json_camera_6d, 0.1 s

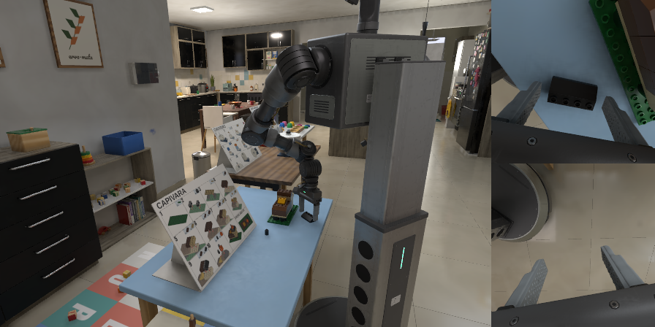R 666 34 1413, 3 95 30, 22 -30 93, 74. L 275 219 1245, 3 95 30, -44 -26 86, 84. Base. Camera 619, -3 -95 -30
{"right": {"position": [0.666, 0.034, 1.413], "rotation": [-0.975, -0.037, 0.217, 0.218, -0.298, 0.929], "gripper": 0.074}, "left": {"position": [0.275, 0.219, 1.245], "rotation": [-0.897, 0.157, -0.414, -0.442, -0.257, 0.859], "gripper": 0.084}, "base": [0.000, 0.000, 0.000]}

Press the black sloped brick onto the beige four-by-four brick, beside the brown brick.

{"right": {"position": [0.666, 0.034, 1.413], "rotation": [-0.975, -0.037, 0.217, 0.218, -0.298, 0.929], "gripper": 0.074}, "left": {"position": [0.276, 0.228, 1.248], "rotation": [-0.897, 0.157, -0.414, -0.442, -0.257, 0.860], "gripper": 0.044}, "base": [0.000, 0.000, 0.000]}
